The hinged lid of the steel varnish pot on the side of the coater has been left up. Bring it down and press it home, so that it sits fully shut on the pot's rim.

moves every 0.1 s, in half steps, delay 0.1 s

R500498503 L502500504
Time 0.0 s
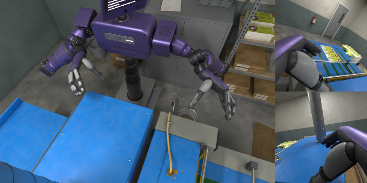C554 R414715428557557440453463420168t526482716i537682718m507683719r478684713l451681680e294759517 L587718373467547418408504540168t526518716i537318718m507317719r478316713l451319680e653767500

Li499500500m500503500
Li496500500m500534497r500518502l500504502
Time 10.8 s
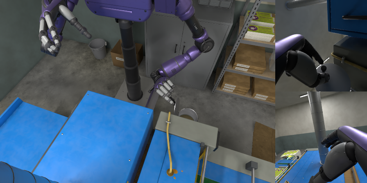C554 R414627428557557441453463420168t526481716i537682718m507683719r478684713l451681680e327701515 L546766420556512418538584539021t527451718i527384720m511424630r483429616l463432604e620729535

Lt499497500i499505500
Lt500496500i500506500
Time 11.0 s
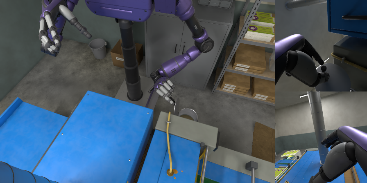C554 R414627428557557441453463420168t526481716i537682718m507683719r478684713l451681680e327701515 L546766420557512418538584539017t526449718i526387720m511424630r483429616l463432604e620729535

Lt500496500i501506500m499500500
Lt500496500i501506500
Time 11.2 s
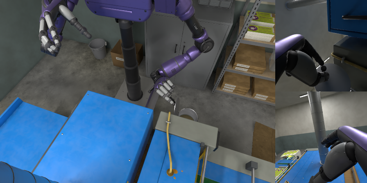C554 R414627428557557441453463420168t526481716i537682718m507683719r478684713l451681680e327701515 L546766420557512418538584539013t527446718i527391720m511424630r483429616l463432604e620729535

Lt500496500i501506500
Lt500496500i501506500
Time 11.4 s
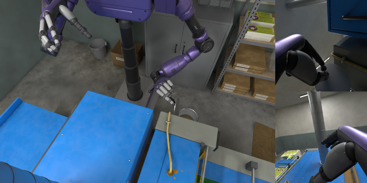C554 R414627428557557441453463420168t526481716i537682718m507683719r478684713l451681680e327701515 L546766420557512418538584539009t527444718i528394720m510424630r483429616l463432604e620729535

Lt500496500i501501499
Lt500495499i501507498r500500499
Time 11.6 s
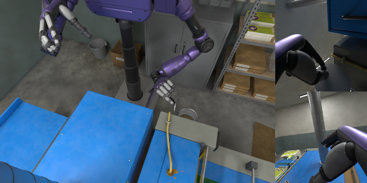C554 R414627428557557441453463420168t526481716i537682718m507683719r478684713l451681680e327701515 L546766420557512418538584539007t527442718i529395720m510424630r483429616l463432604e620729535

L503498502t502482494i503520493m500500495r500500495l501499496
L507494500503500507500t503470489i505533488m500501494
L514490498505500513500t503465487i505536485m501500494r500500495l501499496
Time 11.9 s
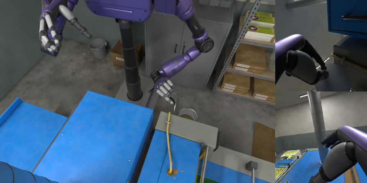C554 R414628428557557441453463420168t526481716i537682718m507683719r478684713l451681680e327701515 L546766419557512418538584539004t527441717i529397719m510424627r483429613l463431602e620729535

L523486495508500520500m501500494r500500495l501499496
L531484490510500524500m501500495r500499495l501499496
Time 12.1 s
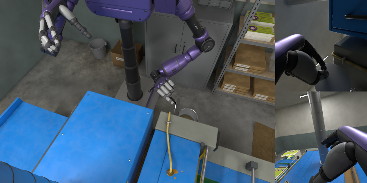C554 R414627428557557441453463420168t526481716i537682718m507683719r478684713l451681680e327701516 L548765419555518419532585541003t526440717i528398719m511424623r483430610l463430599e623727535

L536484491511500530500m500500495r500499495l501499496
L540484489511500533500m500500495r499499495l500499496e529476484
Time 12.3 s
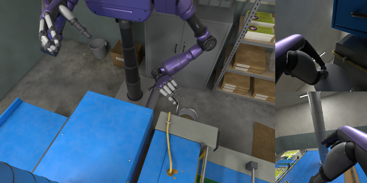C554 R414627428557557441453463420168t526481716i537682718m507683719r478684713l451681680e327702516 L551764417553528420523586545004t526440717i528398719m512424620r483429607l463429596e627723535

L543486488511498533500m500500495r499499495l500499496e531472480
L545490488511498533500i506535486m500500495r499499495l500499496
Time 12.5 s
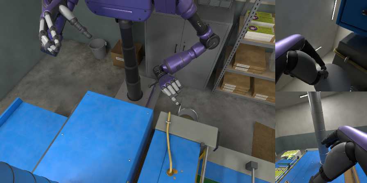C554 R413627428557557440453463420168t526481716i537682718m507683719r478684713l451681680e327702516 L555763416548539421512586550004t526440717i528398719m512423616r483429604l463428594e633718534

L545494488511498533500m500499495r500498496l500499496
L545496488511498533500
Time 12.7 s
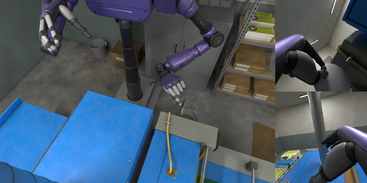C554 R414628428557557441453463420168t526481716i537682718m507683719r478684713l451681680e327702516 L559763414542549424500584554004t526440717i528398719m512423613r483428600l462428591e639712534

L545500488511496533500m500498497r499497498
L546504486511496533500
